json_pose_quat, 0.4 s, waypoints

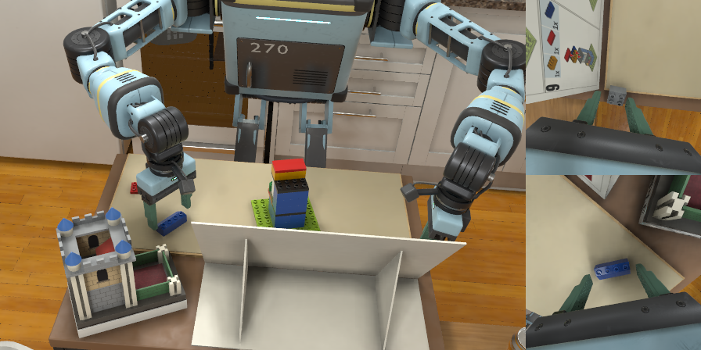R 589 -224 49, 0 1 -100, 77 -64 -1, 78. L 640 288 50, 7 -17 -98, -99 13 -9, 44. Base. Camera 1503 -28 956, -76 -1 -65, -6 100 5
{"right": {"position": [0.589, -0.224, 0.049], "rotation": [0.005, -0.905, -0.426, -0.003], "gripper": 0.078}, "left": {"position": [0.640, 0.288, 0.050], "rotation": [0.030, 0.652, -0.753, 0.086], "gripper": 0.044}, "base": [0.000, 0.000, 0.000]}

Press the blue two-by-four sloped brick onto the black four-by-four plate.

{"right": {"position": [0.589, -0.224, 0.029], "rotation": [-0.001, -0.905, -0.426, 0.003], "gripper": 0.038}}
